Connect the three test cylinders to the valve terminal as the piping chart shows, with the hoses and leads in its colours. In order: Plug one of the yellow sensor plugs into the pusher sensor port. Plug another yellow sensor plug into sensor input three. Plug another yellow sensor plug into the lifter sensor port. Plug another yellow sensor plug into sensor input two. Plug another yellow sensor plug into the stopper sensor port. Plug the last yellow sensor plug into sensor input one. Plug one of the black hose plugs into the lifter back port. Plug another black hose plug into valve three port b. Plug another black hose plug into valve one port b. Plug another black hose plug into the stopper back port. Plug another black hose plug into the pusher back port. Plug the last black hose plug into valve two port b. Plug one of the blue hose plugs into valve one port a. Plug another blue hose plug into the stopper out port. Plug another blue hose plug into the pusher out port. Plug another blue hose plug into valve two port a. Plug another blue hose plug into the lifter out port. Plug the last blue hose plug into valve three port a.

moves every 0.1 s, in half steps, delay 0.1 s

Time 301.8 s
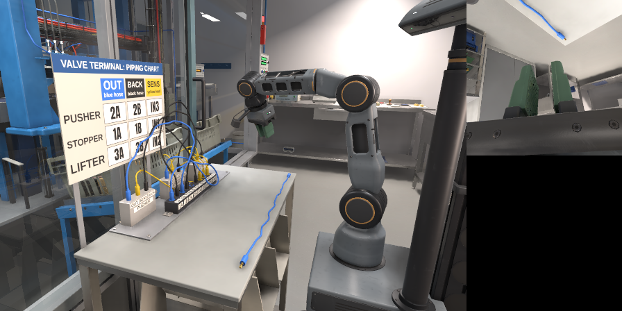C515 R538551521538587533434501575019e589506454

R567568554527464477500
R561576551527464477500
R554582548528464479500
R542580539528466484500
R533574531528470486500
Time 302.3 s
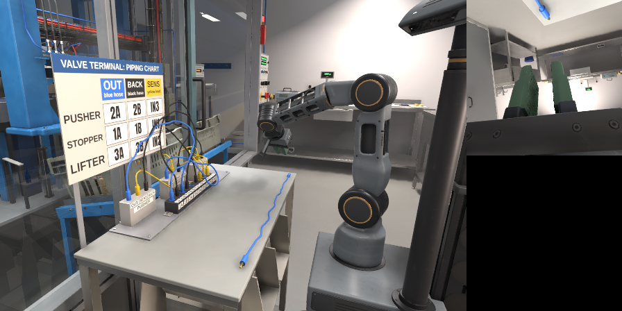C515 R555571535538566565413501550019e594505450

R520562524522474490500
R512550518516480494500
R507532509510486496500
hold
R500502500
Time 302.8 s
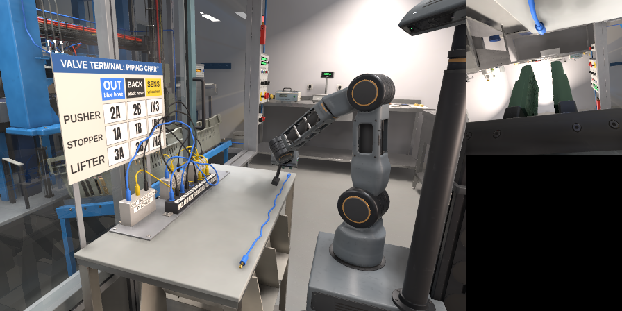C515 R559584539528552580405501533019e592505453

hold
hold
R501518509
R502536516500502500500
R503542523
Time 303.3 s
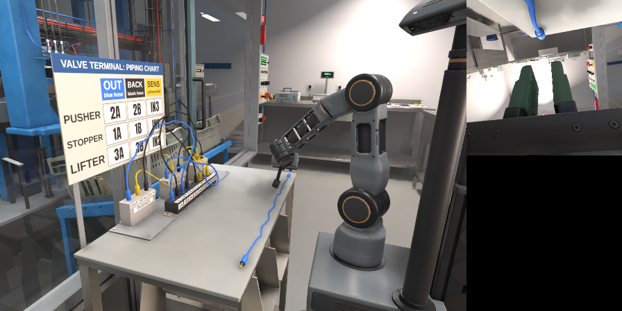C515 R559588541529552580406501533019e589506456

R505540524
R509532525
R509522525
R513512525
R516506524
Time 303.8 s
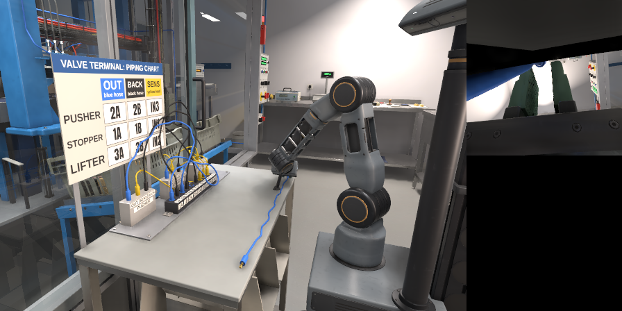C515 R562595548529552580406501533019e584508463

R513504521
R509504515
R505504509
R500504504
hold
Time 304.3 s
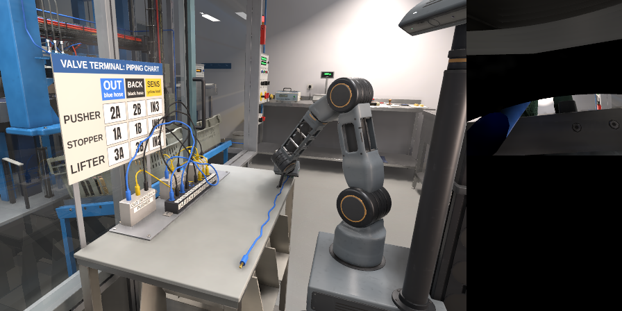C515 R564596552529552580406501534020e584508466

hold
R500502500500500500480
hold
hold
hold
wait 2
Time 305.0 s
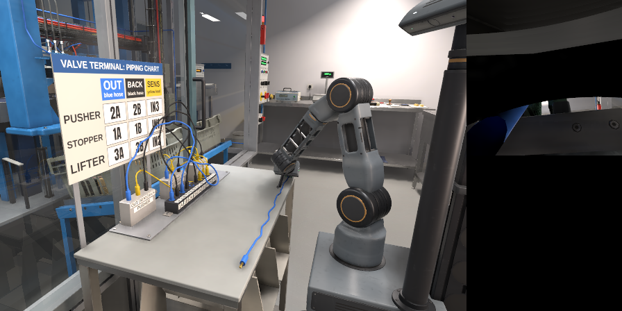C515 R564596552529552580406501534011e584508465

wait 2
R496488498495502502500
R491470496487504505500
R480452490482510508500
R467444486478516510500
R449436481473524513500
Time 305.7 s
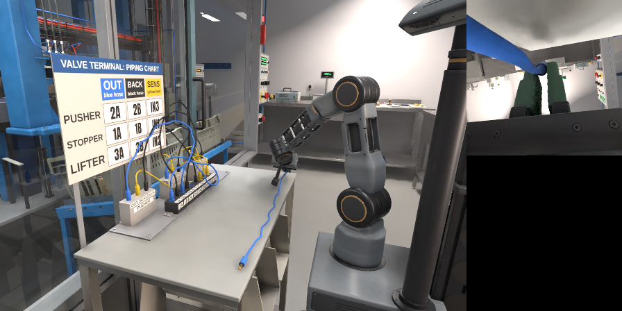C515 R559587550531563571409500540011e587507460

R436432478470530516500
R428434476471532518500
R426438476473532519500
R423442477474534520500
R422446479476536520500
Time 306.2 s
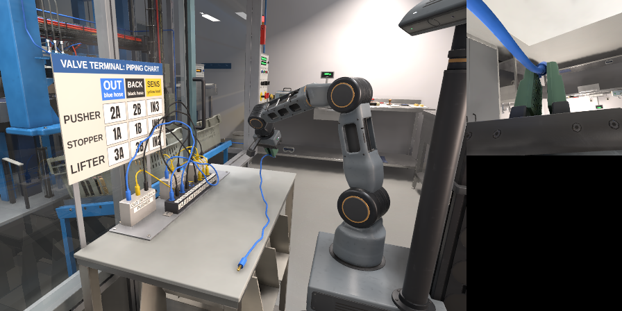C515 R540569543536584541424500565011e580508464

R424448479477536523500
R424450479479536524500
R426454480481536525500
R423458481483536525500
R425460482484536528500
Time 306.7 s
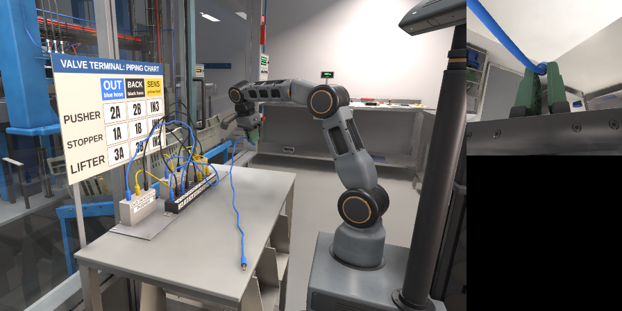C515 R519555538524596514450500587011e569514474

R424464484486536529500
R424468484488536530500
R424472486489536532500
R425474488492536534500
R425476488495534533500
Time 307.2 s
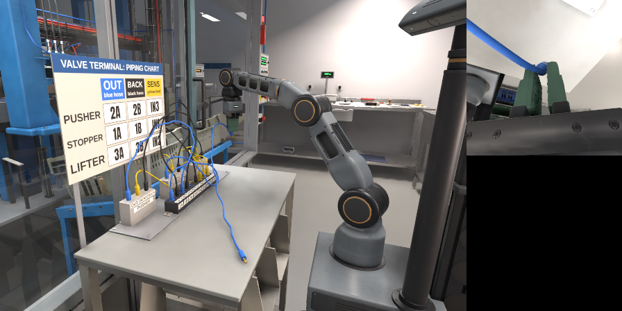C515 R498546533496600499480500598011e560521480

R424480490497534533500
R425486493499536534500
R426490495501536535500
R425496499503534534500
R425510508505534535500
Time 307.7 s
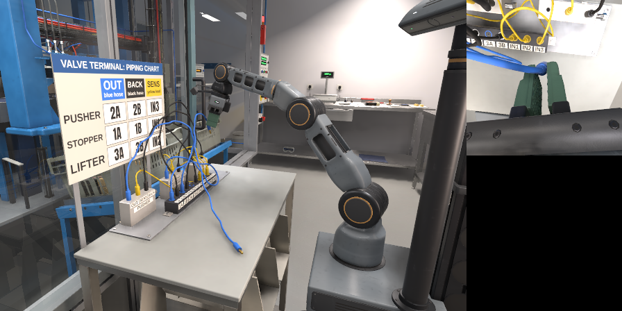C515 R477542531466594504512499599011e557523479

R432530513506534533500
R449562513505528524500
R465588511505520515500
R481592509
R496580505502506501500
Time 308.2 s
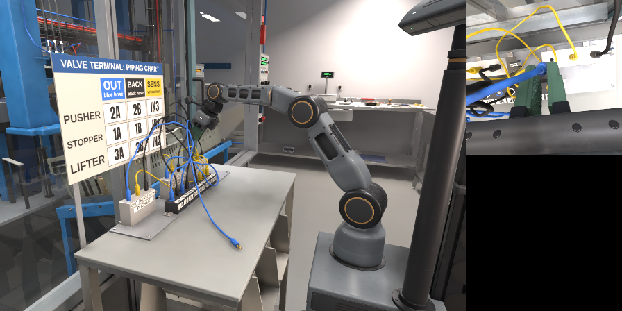C515 R464559533451585517532500595011e558521476

R501566503
R500550500
R500536500
R502526501
R505514504
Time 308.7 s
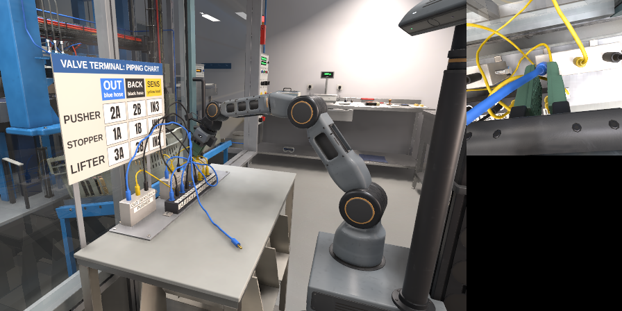C515 R464572534451586518534499594011e557521476

R505508509498500499500
R503502508
R501500503
hold
hold
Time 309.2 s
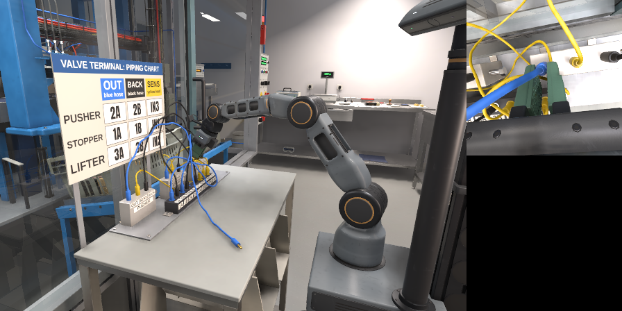C515 R465572535452586517534500594011e557521477

R500504500
R500510500
R500514500
R500514500
hold
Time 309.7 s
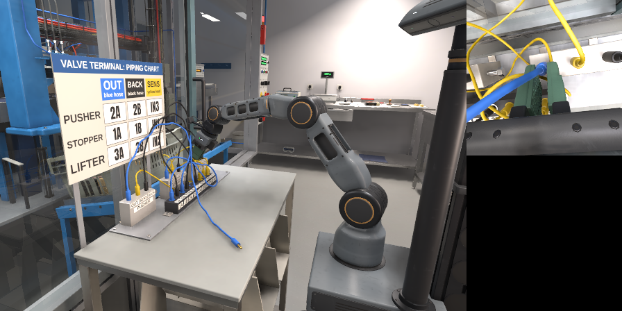C515 R465575535451586517534500594011e557521477

R500506500
hold
hold
R499516502
R500528500
R500536500
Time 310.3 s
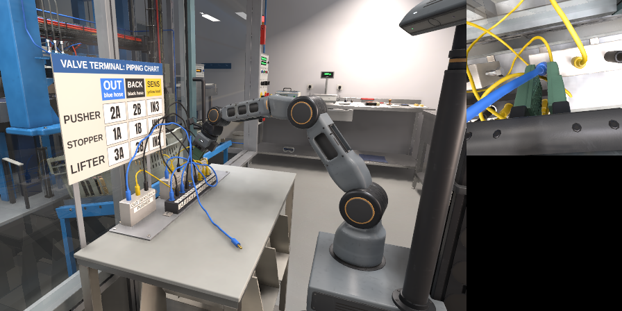C515 R465576535451585518534500594011e557521477

R500536500
R499536502
R499526502
R499514502
R499500502
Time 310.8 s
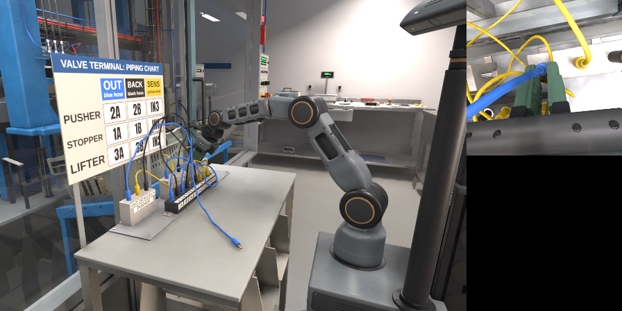C515 R465578535450585518534500594011e557521477

R499498502
hold
hold
R500498500502500501510
R500498500502500501508
hold
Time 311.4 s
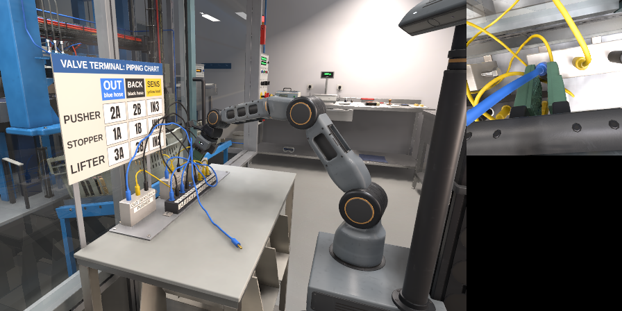C515 R465578535452586517533500594011e557522477

R499498502500500500500
hold
hold
R506494496
R514482493
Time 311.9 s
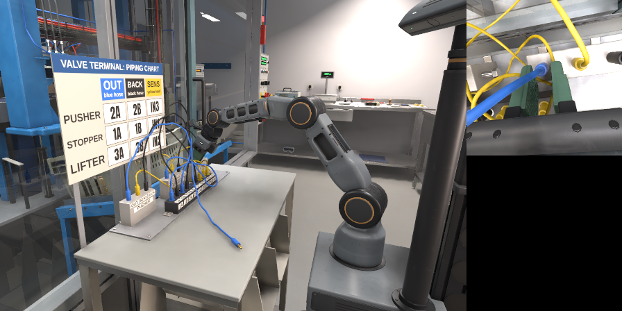C515 R465577535452586517534500594019e557521477

R528468486499500497500
R545456475497502492500
R558444465496504490500
R570438456495504487500
R578440448494506484500
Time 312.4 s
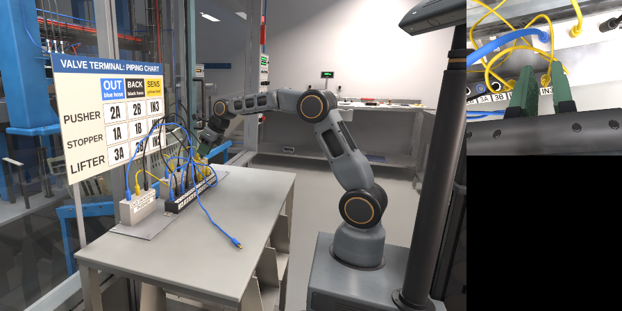C515 R477566528457589516535500594019e568513469

R582442443492506482500
R581446441491508479500
R581450436490508476500
R581454430488510476500
R579456425487510475500
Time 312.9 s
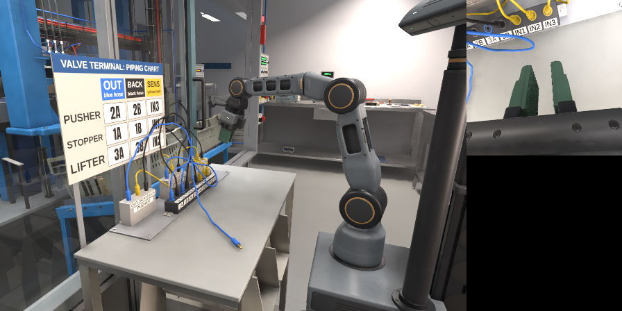C515 R499551512474596512541500591019e583507458

R575462419486512472500
R569466412483514469500
R561474404480516466500
R554484397478518465500
R541496391474520463500
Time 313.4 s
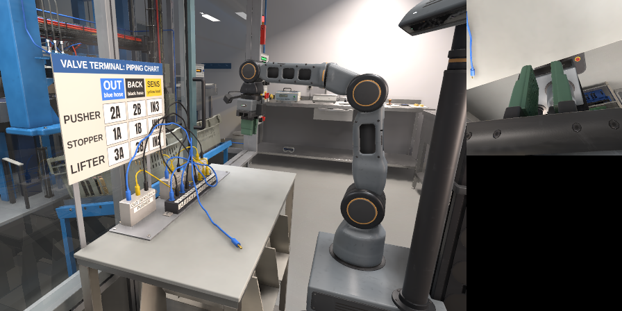C515 R518542488502600499553500585019e592505451

R526508390472520462500
R510522394470520464500
R495536396469522465500
R479550405468522467500
R465560412469520470500
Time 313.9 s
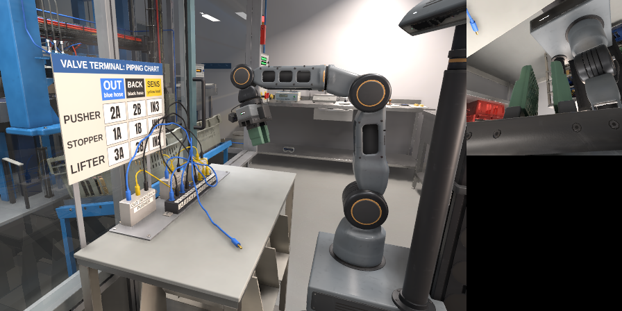C515 R522547459531590470569500573019e586506451

R454568423470518472500
R448574433471518477500
R441578443472516480500
R439580449472516480500
R442578457475514483500
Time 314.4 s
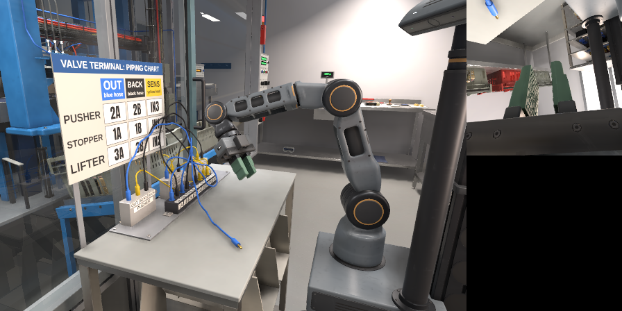C515 R509567440544570443579500561019e565512454

R448572463478514486500
R458560472479512487500
R467546480484508491500
R479530487489506495500
hold
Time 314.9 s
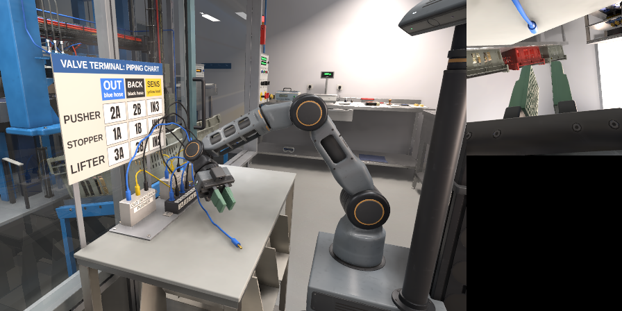C515 R497582432545552428585500553019e550521456

hold
R500500500
hold
R500510494500502500500
R504524484500506500500
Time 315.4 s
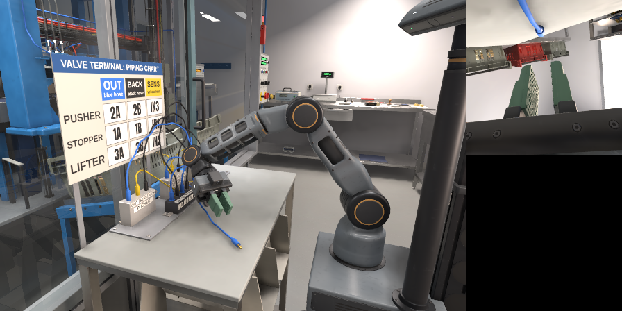C515 R497584431544551426586501551019e550521456

R507536477500508500500
R509542473502506501500
R512538472500504500500
R513526473500502500500
R514516476
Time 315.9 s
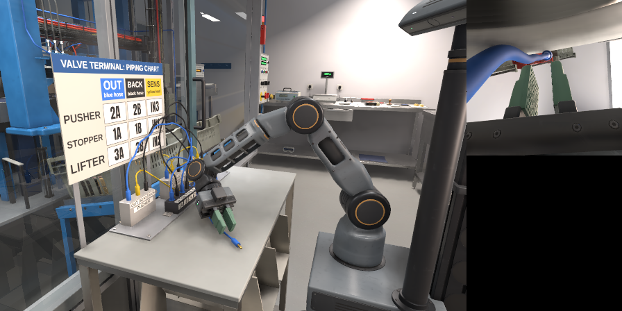C515 R500594424540551424588501547019e550521454

R518510477
R517504481
R513502484
R509504489
R504504495
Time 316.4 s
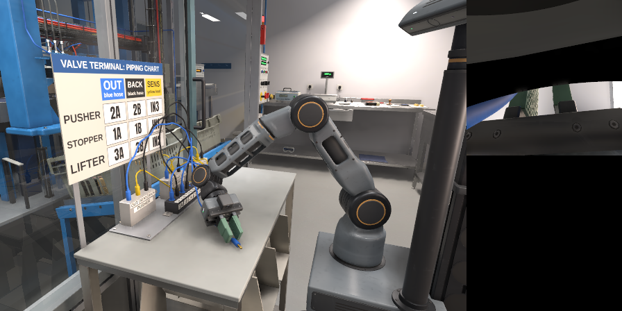C515 R504596419540552424588501547019e551519452

R501504498
hold
R500502500500500500481
hold
hold
hold
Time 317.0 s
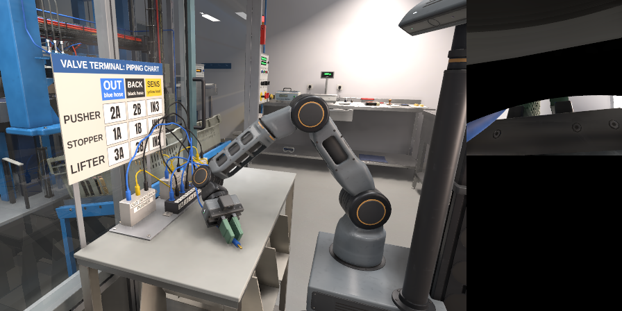C515 R504596419540552424588501547011e551519452

hold
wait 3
R500492500507500503500
R500482500514500508500
R500472500521500511500
R500464500527498513500
